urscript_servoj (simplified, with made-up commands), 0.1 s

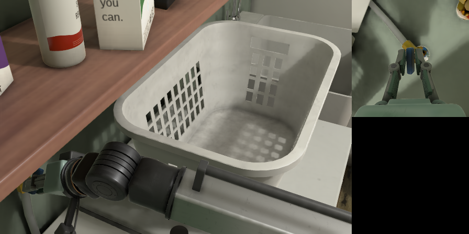R joints -10 99 273 261 -10 -42 62, 1210 168 178, 85 2 -53, 39 66 65, 17. Torso joints 502. Base. Camera 727 507 730, 37 -71 -60, -89 -46 -1
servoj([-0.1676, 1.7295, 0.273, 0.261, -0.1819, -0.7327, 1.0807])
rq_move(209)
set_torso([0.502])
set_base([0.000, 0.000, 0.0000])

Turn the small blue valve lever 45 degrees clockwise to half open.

servoj([-0.1709, 1.7291, 0.274, 0.262, -0.2036, -0.7356, 1.1282])
rq_move(169)
set_base([0.000, 0.000, -0.0001])
